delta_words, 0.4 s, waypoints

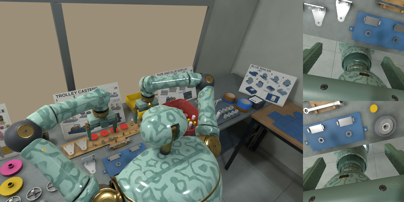R 32 638 739, 0 100 0, 84 0 54, 110. L -167 642 604, 0 100 -1, 84 1 55, 110. Base. Camera 926, 6 58 81, 99 -10 0

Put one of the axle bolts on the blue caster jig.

R right 1 down 43 near 2 tipaway 0 L right 1 down 44 near 2 tipaway 0 B500500500
